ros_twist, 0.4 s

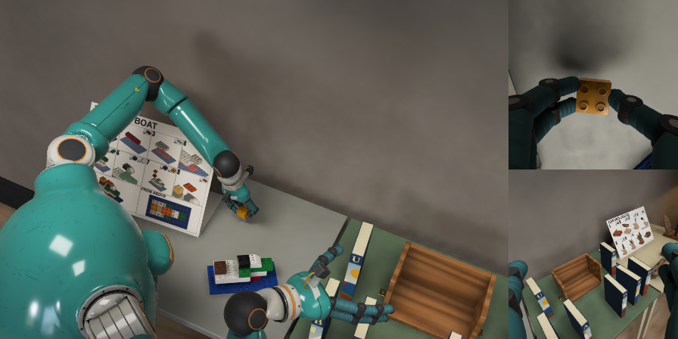R 427 -381 536, 98 7 -21, 6 -100 -4, 126, tips 0 -75 146, 12 74 147, -12 74 147. L 504 247 71, 30 8 -95, 45 -89 6, 25, tips 0 21 144, 12 -20 146, -12 -21 146. Base. Camera -77 -911 1439, 34 65 -68, 91 -41 6

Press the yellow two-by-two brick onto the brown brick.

right_twist: {linear: {x: 0.000, y: 0.000, z: 0.000}, angular: {x: 0.00, y: 0.00, z: 0.00}}
right_gripper: {position: 0.126}
right_thumb: {thumb_x: 0.000, thumb_y: 0.000, thumb_z: 0.000}
right_index: {index_x: 0.000, index_y: 0.000, index_z: 0.000}
right_middle: {middle_x: 0.000, middle_y: 0.000, middle_z: 0.000}
left_twist: {linear: {x: -0.147, y: -0.166, z: 0.079}, angular: {x: 0.11, y: -0.16, z: -0.77}}
left_gripper: {position: 0.010}
left_thumb: {thumb_x: 0.000, thumb_y: 0.000, thumb_z: 0.000}
left_index: {index_x: 0.000, index_y: 0.000, index_z: 0.000}
left_middle: {middle_x: 0.000, middle_y: 0.000, middle_z: 0.000}
cmd_vel: {linear: {x: 0.000, y: 0.000}, angular: {z: 0.000}}
